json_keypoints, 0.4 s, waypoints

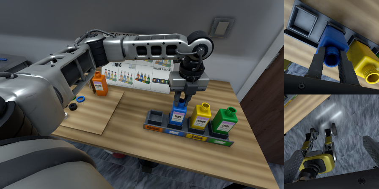R 310 -211 444, 0 0 -100, 0 -100 0, 110. L 447 128 141, -1 0 -100, 62 -78 -1, 25. Base. Head 37 42. Camera 107 50 469, 59 45 -67, 60 -80 0
{"right": {"points": [309.6, -211.4, 564.1, 309.7, -146.4, 444.1, 309.6, -276.4, 444.1]}, "left": {"points": [448.3, 127.7, 260.5, 461.3, 110.5, 140.4, 433.6, 145.4, 140.7]}, "base": [0.0, 0.0, 0.000], "head": [0.645, 0.735]}

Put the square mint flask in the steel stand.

{"right": {"points": [309.5, -211.7, 564.4, 309.6, -146.6, 444.5, 309.5, -276.6, 444.4]}, "left": {"points": [448.3, 127.8, 256.5, 458.1, 114.6, 136.5, 436.8, 141.3, 136.6]}, "base": [-0.6, 0.1, 0.000], "head": [0.643, 0.733]}
